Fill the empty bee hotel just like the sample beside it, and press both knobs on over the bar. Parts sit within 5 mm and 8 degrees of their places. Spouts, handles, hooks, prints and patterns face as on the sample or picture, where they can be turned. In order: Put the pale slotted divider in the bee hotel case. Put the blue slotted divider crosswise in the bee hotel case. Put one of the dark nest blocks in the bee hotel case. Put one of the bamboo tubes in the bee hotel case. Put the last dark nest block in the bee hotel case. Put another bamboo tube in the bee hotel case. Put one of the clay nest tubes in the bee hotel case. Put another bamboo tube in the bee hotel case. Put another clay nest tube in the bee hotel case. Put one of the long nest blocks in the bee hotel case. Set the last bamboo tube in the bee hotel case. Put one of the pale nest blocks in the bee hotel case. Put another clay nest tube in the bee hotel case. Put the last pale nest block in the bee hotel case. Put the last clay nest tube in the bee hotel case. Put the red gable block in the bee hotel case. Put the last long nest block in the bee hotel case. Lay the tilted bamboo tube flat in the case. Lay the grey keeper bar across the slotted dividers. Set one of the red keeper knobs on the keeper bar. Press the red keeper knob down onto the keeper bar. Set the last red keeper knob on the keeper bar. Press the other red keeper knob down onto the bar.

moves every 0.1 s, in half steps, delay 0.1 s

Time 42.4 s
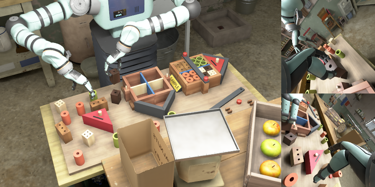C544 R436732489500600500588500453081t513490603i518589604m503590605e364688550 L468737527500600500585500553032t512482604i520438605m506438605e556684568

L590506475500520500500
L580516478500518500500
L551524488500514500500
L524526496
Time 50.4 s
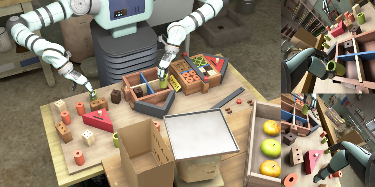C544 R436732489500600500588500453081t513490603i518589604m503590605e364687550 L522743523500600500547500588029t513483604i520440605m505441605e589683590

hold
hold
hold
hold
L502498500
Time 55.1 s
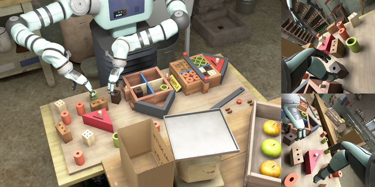C544 R436732489500600500588500453081t513490603i518589604m503590605e364688550 L465758519500600500532500595045t512490605i520432606m505432606e542697566

L502522502i500505500m500505500
L502512504t500495500i500506500m500506500
Lt500495500i500506500m500506500
Li500506500m500506500
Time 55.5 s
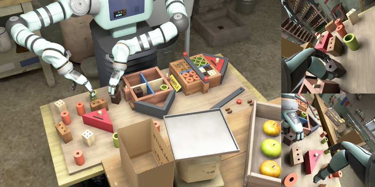C544 R436732489500600500588500453081t513490603i518589604m503590605e364688550 L465762519500600500532500595034t512485605i520439606m505438606e542701566

Lt500497499i500502499m500501499
Lt501492498i500503499m500502498
Lt501488498i499504499m500504498
L502494502
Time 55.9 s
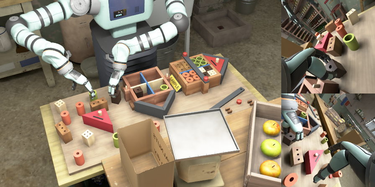C544 R436732489500600500588500453081t513490603i518589604m503590605e364688550 L465762519500600500532500595032t513484604i520439605m506439605e542701566

L502482502t501489498i499506499m500506499
L502464502
L502436502498498500500
L504412502e506442495
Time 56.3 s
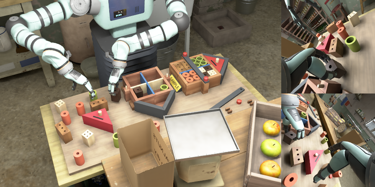C544 R436732489500600500588500453081t513490603i518589604m503590605e364688550 L465755519500600500531500595032t513484604i520439605m506439605e543696565

L510402503500496500500e510434497
L518408501500490500500e510438499
L536440499500480500500
L556474497500470500500
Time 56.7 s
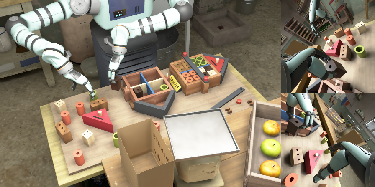C544 R436732489500600500588500453081t513490603i518589604m503590605e364688550 L469737519500600499523501597032t513484604i520439605m506439605e546683565

L567492493500466500500
L569496494502466500500
L567496495500464498500
L564498497500464498500
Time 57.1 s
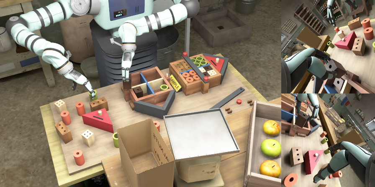C544 R436732489500600500588500453081t513490603i518589604m503590605e364688550 L484737517500600500497500600032t513484604i520439605m506439605e553680567

L565498495500466500500
L567498495500466500500
L565504495500466498500
L558514497500470498500
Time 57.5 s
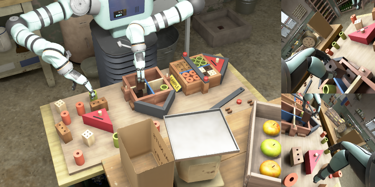C544 R436732489500600500588500453081t513490603i518589604m503590605e364688550 L498738515500600500471500596032t513484604i520439605m506439605e558678569

L536522499500480500500
L514526501
L504518500
hold
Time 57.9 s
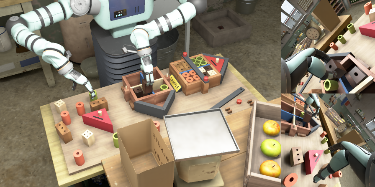C544 R436732489500600500588500453081t513490603i518589604m503590605e364688550 L503743514500600500463500593032t513484604i520439605m506439605e560680569

L500500504
hold
hold
hold
L502500504
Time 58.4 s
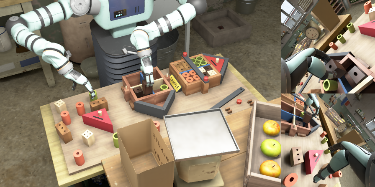C544 R436732489500600500588500453081t513490603i518589604m503590605e364688550 L503743515500600500463500593032t513484604i520439605m506439605e560680569

L502508506
L500516504498502498500
L500524502
L502534502500500500500
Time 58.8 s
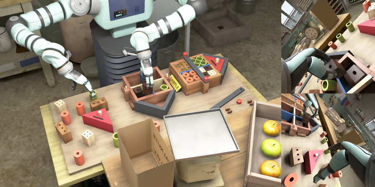C544 R436732489500600500588500453081t513490603i518589604m503590605e364688550 L503747515501600499464501593032t513484604i520439605m506439605e559683569

L502540504t500492499i500504499m499504499
L502536504t500497500i500501500m500501500
L502528502t500501500i500499500m500499500
L500514502t500501500i500498500
